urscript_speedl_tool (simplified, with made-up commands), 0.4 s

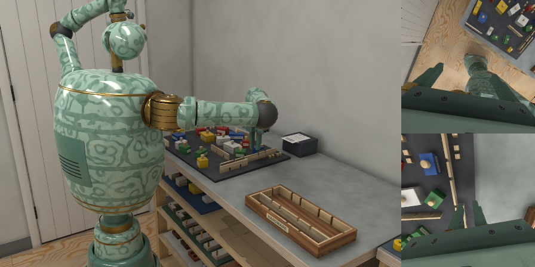R 226 580 1421, 1 100 -1, 66 -2 -75, 22. L -329 195 1564, 6 100 7, 77 0 -64, 110. Base. Camera 680, 0 34 94, 100 1 0

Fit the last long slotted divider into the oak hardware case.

right: speedl(in_tool([0.030, -0.088, 0.016, 0.02, -0.02, 0.30]), a=5)
right: rq_move(204)
left: speedl(in_tool([0.000, 0.000, 0.000, 0.00, 0.00, 0.00]), a=5)
left: rq_move(0)
set_base([0.000, 0.000, 0.000])
